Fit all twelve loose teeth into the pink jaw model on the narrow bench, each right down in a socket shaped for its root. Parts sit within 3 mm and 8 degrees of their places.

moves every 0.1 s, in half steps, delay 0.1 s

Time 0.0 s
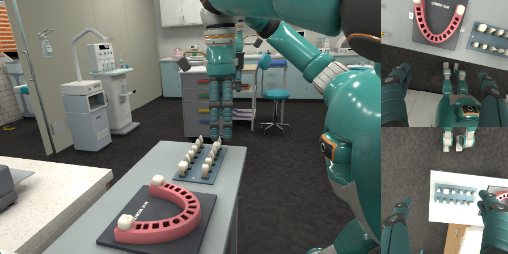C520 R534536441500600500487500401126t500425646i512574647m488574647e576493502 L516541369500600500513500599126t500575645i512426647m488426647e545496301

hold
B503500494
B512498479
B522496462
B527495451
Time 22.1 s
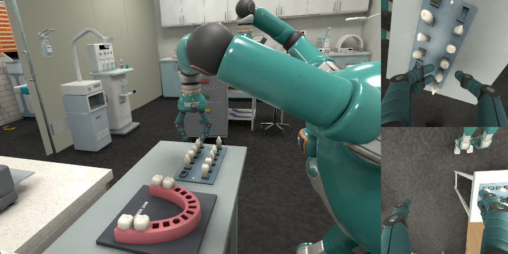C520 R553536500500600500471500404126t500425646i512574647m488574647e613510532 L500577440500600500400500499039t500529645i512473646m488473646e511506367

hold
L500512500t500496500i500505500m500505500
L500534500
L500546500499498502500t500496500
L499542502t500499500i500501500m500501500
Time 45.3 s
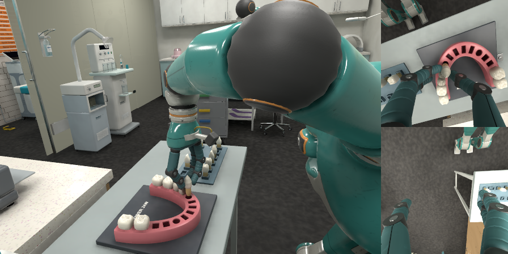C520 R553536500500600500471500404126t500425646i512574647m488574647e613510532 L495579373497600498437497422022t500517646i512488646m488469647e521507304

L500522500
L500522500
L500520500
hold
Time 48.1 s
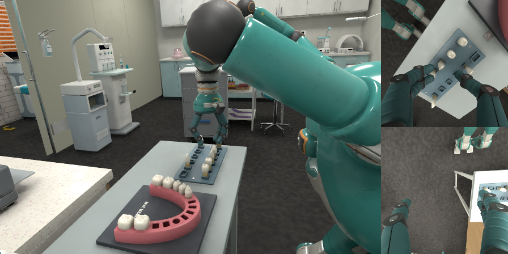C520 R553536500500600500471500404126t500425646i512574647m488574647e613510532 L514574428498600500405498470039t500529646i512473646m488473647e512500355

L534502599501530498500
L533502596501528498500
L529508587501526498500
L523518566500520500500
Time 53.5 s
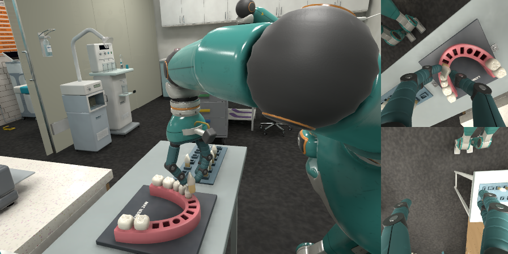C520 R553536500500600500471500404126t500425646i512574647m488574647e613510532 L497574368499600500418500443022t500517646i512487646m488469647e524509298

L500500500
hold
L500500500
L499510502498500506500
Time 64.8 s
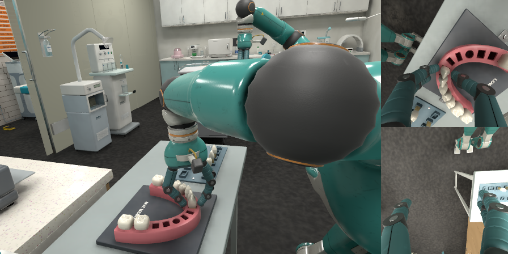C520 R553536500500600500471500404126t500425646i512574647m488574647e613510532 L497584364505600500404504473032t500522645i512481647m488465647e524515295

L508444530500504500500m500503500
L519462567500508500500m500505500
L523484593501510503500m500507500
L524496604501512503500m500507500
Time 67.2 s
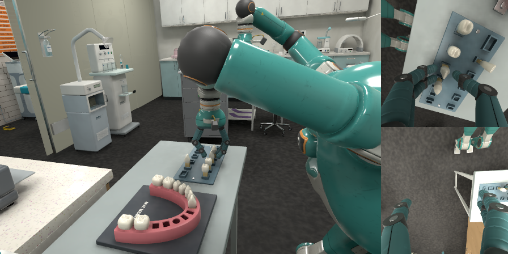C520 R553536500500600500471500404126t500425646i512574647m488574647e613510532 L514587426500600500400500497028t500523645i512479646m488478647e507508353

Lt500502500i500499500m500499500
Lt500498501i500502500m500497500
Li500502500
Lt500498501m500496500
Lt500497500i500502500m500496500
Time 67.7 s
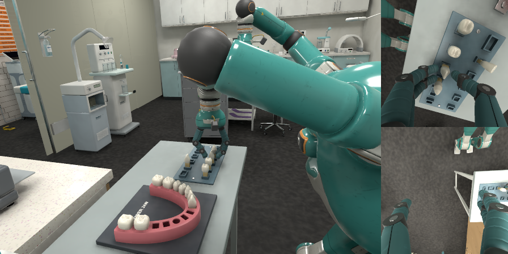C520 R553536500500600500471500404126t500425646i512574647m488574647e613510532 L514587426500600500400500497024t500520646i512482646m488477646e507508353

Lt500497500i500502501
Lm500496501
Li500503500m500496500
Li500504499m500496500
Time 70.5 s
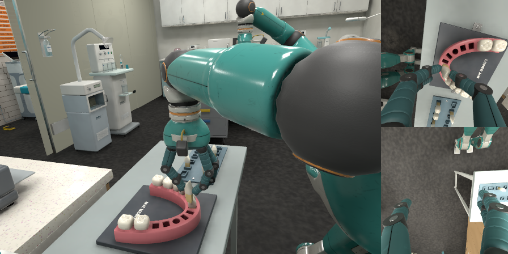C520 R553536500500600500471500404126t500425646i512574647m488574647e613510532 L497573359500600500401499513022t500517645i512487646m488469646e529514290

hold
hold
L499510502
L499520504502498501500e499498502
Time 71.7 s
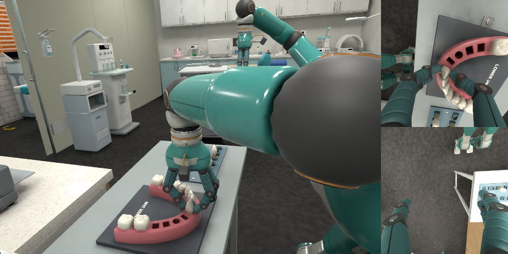C520 R553536500500600500471500404126t500425646i512574647m488574647e613510532 L497584359499600501401499513022t500517645i512487646m488469646e528516290

hold
L500500500t500501500i500501500
L500498500t500500501i500501500
Lt500501500i500498500m500498500
Lt500502500i500497500m500497500
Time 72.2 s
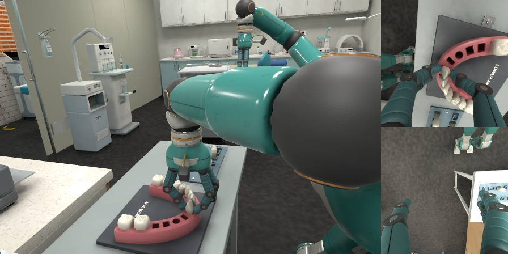C520 R553536500500600500471500404126t500425646i512574647m488574647e613510532 L497584359499600501401499513023t500518646i512486647m488469646e528516290

Lt500504499i500496500m500495500
Lt500511500i500488500m500492500
Lt500511500i500486500m500494500
L500484500t500506500i500491500m500500501
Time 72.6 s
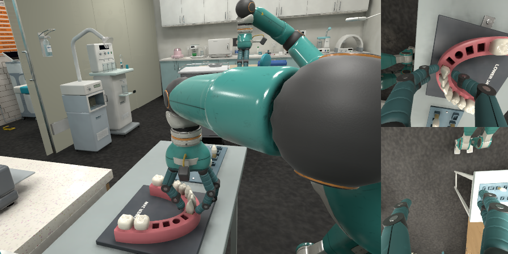C520 R553536500500600500471500404126t500425646i512574647m488574647e613510532 L497584359499600501401499513036t500524645i512479647m488463647e528516290

L499454502m500504500
L499444525500498500500m500507500
L497460562499496497500m500508500
L494480592498494499500m500508500e449468576
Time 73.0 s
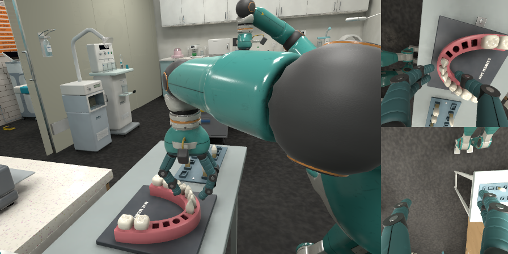C520 R554536499500600500471500404126t500425646i512574647m488574647e613510532 L497575363499600502401499512042t500528645i512473647m488466647e527514292

L494494605500492500500e447472588
L496498606500490500500e452476594
L496502606500492500500
L494502605500492500500
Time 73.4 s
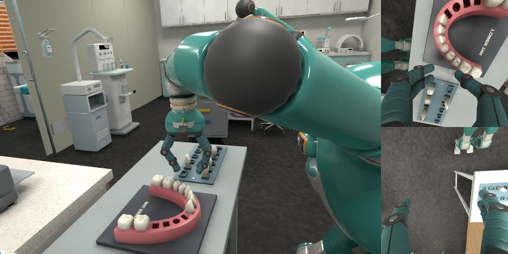C520 R553536500500600500471500404126t500425646i512574647m488574647e613510532 L496574388500600500400500505039t500528645i512473647m488473647e514508315

L496502608502492501500
L496502606501492503500
L496504601499492502500
L495510589500494500500e490500587
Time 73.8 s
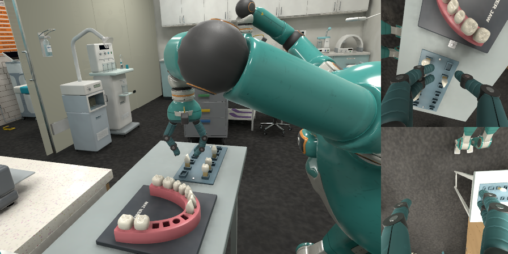C520 R553536500500600500471500404126t500425646i512574647m488574647e613510532 L495574408499600500400499500038t500528645i512473647m488473647e509507332

L497518570502494501500
L497518543
L499512516
hold
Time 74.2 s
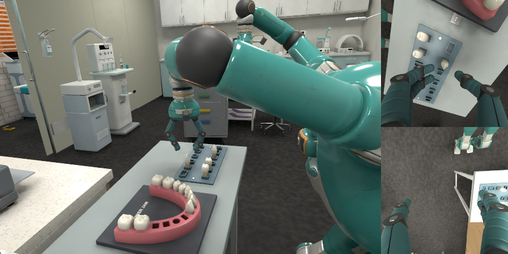C520 R553536500500600500471500404126t500425646i512574647m488574647e613510532 L494578422499600500400499496038t500528645i512473647m488473647e507508347

hold
L500498500
hold
hold
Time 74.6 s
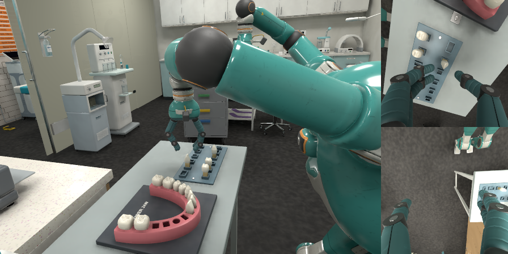C520 R553536500500600500471500404126t500425646i512574647m488574647e614510532 L494577422499600501400499496038t500528645i512473647m488473647e507508348

L503522499t500496500i500505500m500505500
L503544499
L501546498t500496500i500505500m500505500
L500536500500502500500t500499500i500501500m500501500
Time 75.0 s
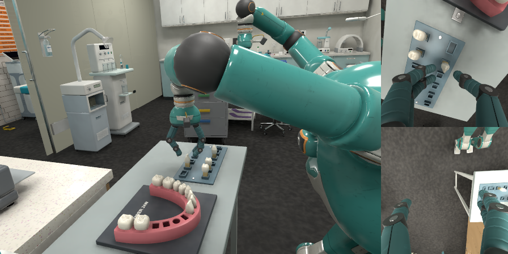C520 R553536500500600500471500404126t500425646i512574647m488574647e614510532 L495583421499600501400499496032t500525645i512476647m488477647e506510348

L502520501t500496499i500503499m500504499
Lt500498500i500501500m500501500
Li500502500m500502500
Lt500496499i500504499m500504499
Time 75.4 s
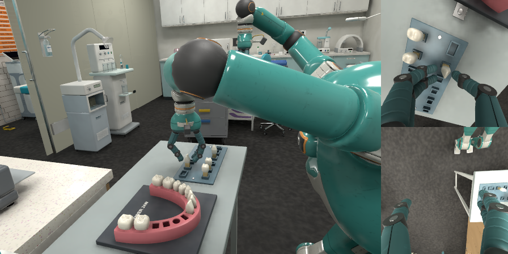C520 R553536500500600500471500404126t500425646i512574647m488574647e614510532 L495587421499600501400499497026t500522645i512479646m488479646e505513348

Lt500499500i500501500m500501500
Lt500498501i500502501m500497500
Lt500498501i500502500m500497500
Li500502501m500497500
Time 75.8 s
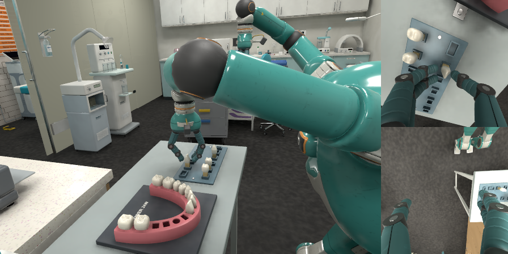C520 R553536500500600500471500404126t500425646i512574647m488574647e614510532 L495587421499600501400499497024t500520645i512480647m488479646e505513348

Lt500497500i500503500m500497500
Li500503500m500496500
Lt500499500i500504499
Li500504499m500496500
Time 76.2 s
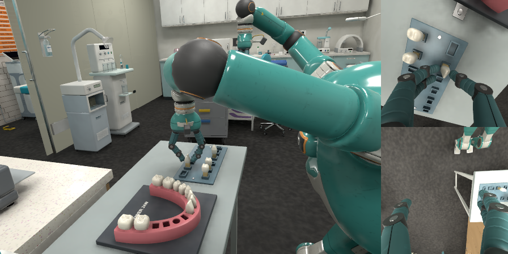C520 R553536500500600500471500404126t500425646i512574647m488574647e614510532 L495587421499600501400499497021t500517645i512484647m488475646e505513348

Lm500496500
Li500503499m500496500
Li500503500m500496500
hold
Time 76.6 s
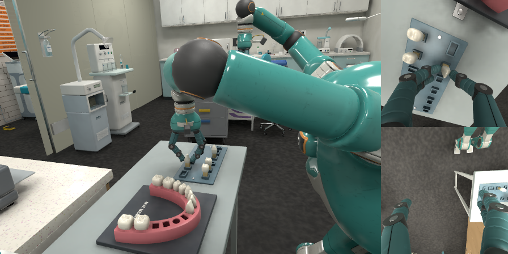C520 R553536500500600500471500404126t500425646i512574647m488574647e614510532 L495587421499600501400499497022t500518645i512486646m488471646e505513348

Lt500499500
hold
L498490499t500498500
L498472499
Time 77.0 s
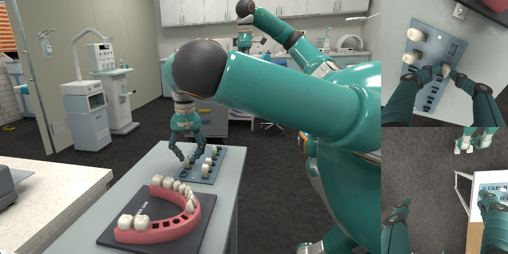C520 R553536500500600500471500404126t500425646i512574647m488574647e614510532 L495587421499600501400499497023t500518646i512487647m488469646e505513348

L500446500500502500500t500497500
L501424498500506500500
L501426477500512500500
L500450439500518500500
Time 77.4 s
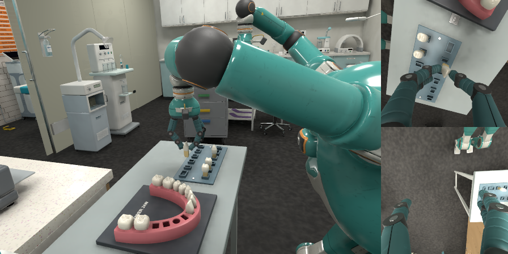C520 R553536500500600500471500404126t500425646i512574647m488574647e614510532 L495574421499600501400499500022t500517646i512486647m488469646e507508347

L499474410498520499500e514488414
L500490399498520499500e517496405
L501496398500520500500e520504402
L499498395500520500500e527508401
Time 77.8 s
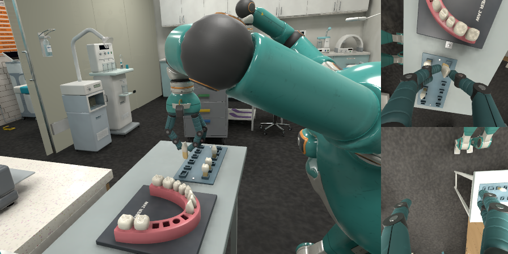C520 R553536500500600500471500404126t500425646i512574647m488574647e613510532 L495569402499600501401499515022t500517646i512486647m488469646e510506330

L499498395499520497500
L501498396499520497500
L501496398498520499500
L499496397498520499500
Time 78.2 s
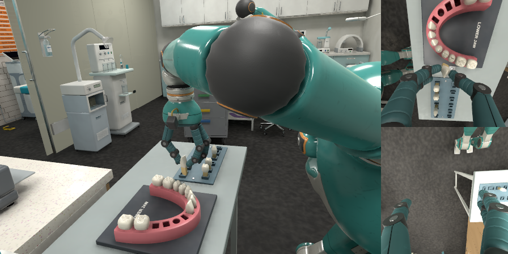C520 R553536500500600500471500404126t500425646i512574647m488574647e613510532 L495568379500600501405499530022t500517646i512486647m488469646e517509309

L499500401500520500500
L501508408500518500500
L501520431498516499500
L501534465498510499500
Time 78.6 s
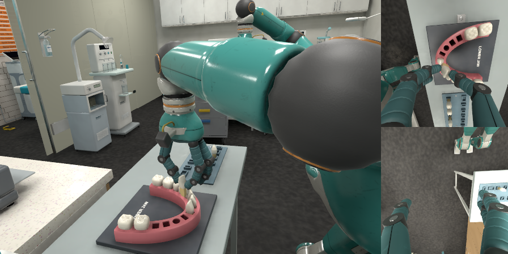C520 R553536500500600500471500404126t500425646i512574647m488574647e613510532 L495569358499600501410499543022t500517646i512486647m488469646e527514292

L499532489498506499500
L499518497
hold
hold
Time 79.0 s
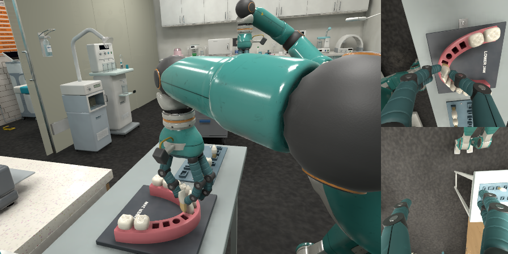C520 R553536500500600500471500404126t500425646i512574647m488574647e613510532 L494574355500600500412500547022t500517646i512486647m488469646e530516289

hold
L501512503
L501524504501498498500e497498503
L501526503
L499522502
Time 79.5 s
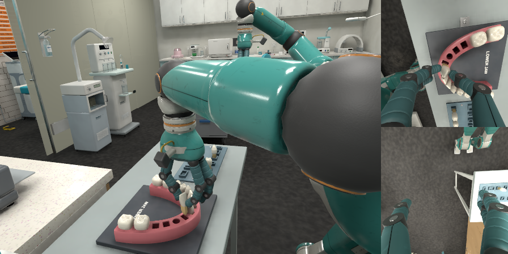C520 R553536500500600500471500404126t500425646i512574647m488574647e613510532 L495577356500600500411500546022t500517646i512486647m488469646e529516289

L500522500
L500522500
L500522500
L500520500
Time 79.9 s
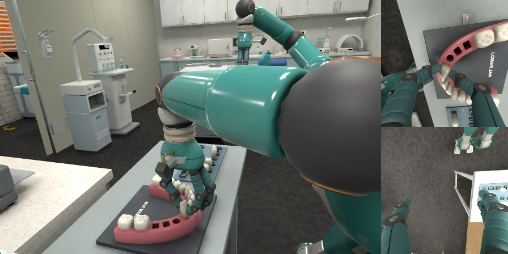C520 R553536500500600500471500404126t500425646i512574647m488574647e613510532 L495582356501600500411500546022t500517646i512486647m488469646e529517289

L500512500
hold
Lt500501499
Lt500502499
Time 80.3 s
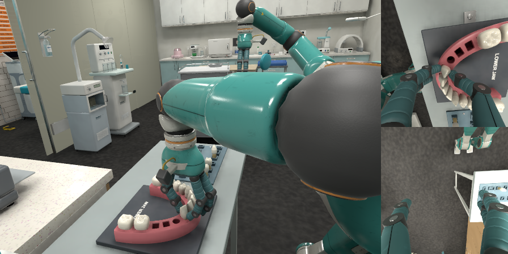C520 R553536500500600500471500404126t500425646i512574647m488574647e613510532 L495584356501600500411500546021t500516646i512486647m488469646e528518289

Lt500501499
Lt500499500i500501500
L499498502t500499501i500499500m500499500
Lt500501501i500497500m500497500
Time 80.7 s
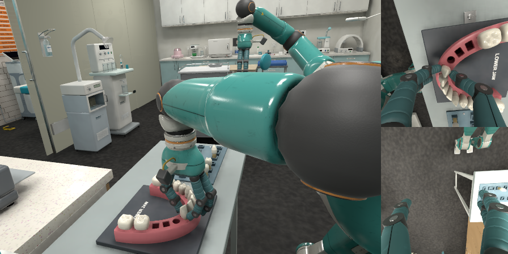C520 R553536500500600500471500404126t500425646i512574647m488574647e613510532 L495584356501600500411500546023t500518645i512487647m488469646e528518289

Lt500503500i500496500m500496500
Lt500505500i500495500m500495500
Lt500514500i500485500m500490500
Lt500509500i500491500m500498500
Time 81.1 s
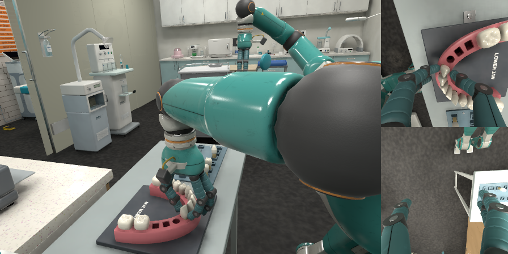C520 R553536500500600500471500404126t500425646i512574647m488574647e613510532 L495584356501600500411500546028t500520646i512483647m488466646e528518289

L500482500i500493499m500499500
L501454503m500504500
L507448525500496500500i500499500m500505500
L517460560500488500500m500507500
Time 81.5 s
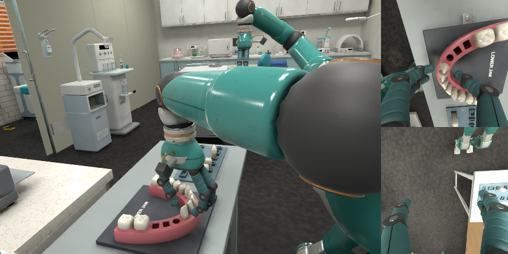C520 R553536500500600500471500404126t500425646i512574647m488574647e613510532 L495579356500600500411500546043t500529646i512474646m488463646e529517289

L523480587500482500500m500507500e459474558
L526494598500482500500m500507500e455470572
L528500599500482500500e457470579
L528500599500482500500e457478583
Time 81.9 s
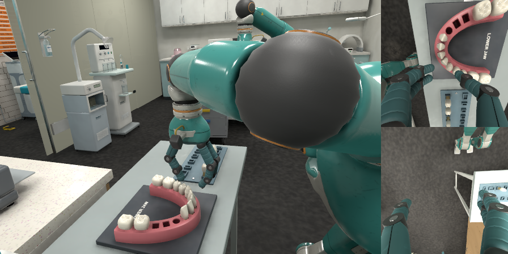C520 R553536500500600500471500404126t500425646i512574647m488574647e613510532 L499574373500600500407500536040t500529646i512473647m488470647e521512301

L527500601502480501500e462480587
L528502599502480501500
L528502599500482500500
L527500601500482500500
